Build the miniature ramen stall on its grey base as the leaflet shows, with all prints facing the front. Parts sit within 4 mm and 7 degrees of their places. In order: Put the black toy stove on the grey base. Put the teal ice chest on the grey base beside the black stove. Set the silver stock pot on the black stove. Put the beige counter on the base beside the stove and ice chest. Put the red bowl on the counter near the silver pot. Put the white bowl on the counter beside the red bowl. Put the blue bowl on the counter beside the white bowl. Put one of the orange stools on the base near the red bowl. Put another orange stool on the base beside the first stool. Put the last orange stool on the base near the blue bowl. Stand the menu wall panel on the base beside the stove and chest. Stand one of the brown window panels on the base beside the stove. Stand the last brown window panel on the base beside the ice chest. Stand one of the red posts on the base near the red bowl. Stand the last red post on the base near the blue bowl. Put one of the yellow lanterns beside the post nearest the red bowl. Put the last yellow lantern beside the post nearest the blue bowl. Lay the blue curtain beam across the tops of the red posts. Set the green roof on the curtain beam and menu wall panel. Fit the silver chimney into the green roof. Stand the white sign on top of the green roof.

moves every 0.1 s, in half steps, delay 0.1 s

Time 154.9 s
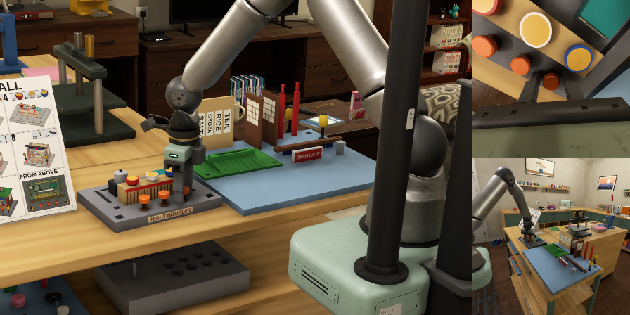C521 R477671633500600500531500595037e535545616

hold
hold
R500480500
R500460500
R501448504
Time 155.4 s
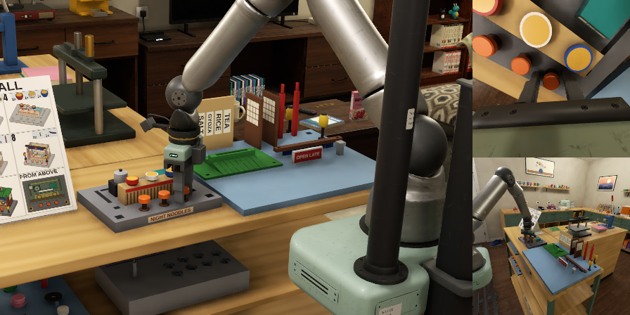C521 R477668633500600500531500595037e537542615

R502444514500498500500
R508438543500492500500
R511436573500486500500
R515444597500478500500
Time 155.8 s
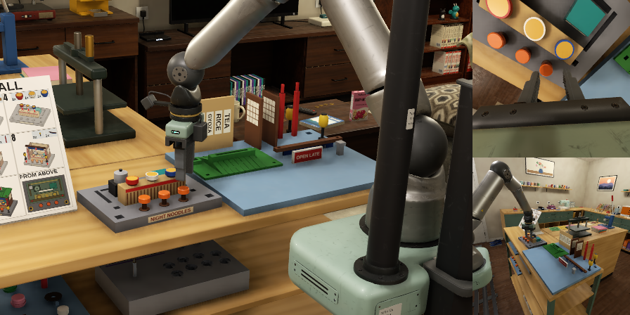C521 R477656638500600500528500596037e542539614

R516454605500472500500
R517464611500468500500
R516468613500464500487
R516472613500462500500
